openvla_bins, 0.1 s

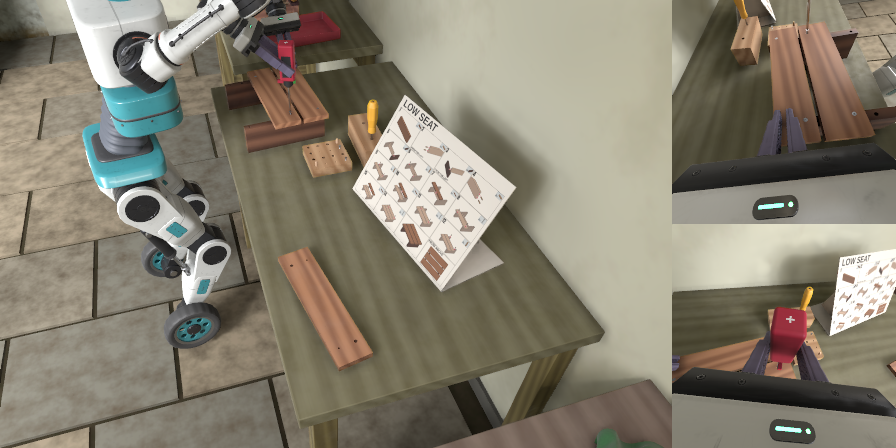R -130 -443 1516, 76 49 42, -5 69 -72, 42. L -149 -534 1804, 27 96 2, -93 27 -26, 9. Base. Camera 998, 0 -71 -70

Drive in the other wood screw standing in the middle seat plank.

128 128 128 128 128 128 56 128 128 128 128 128 128 19 128 128 128
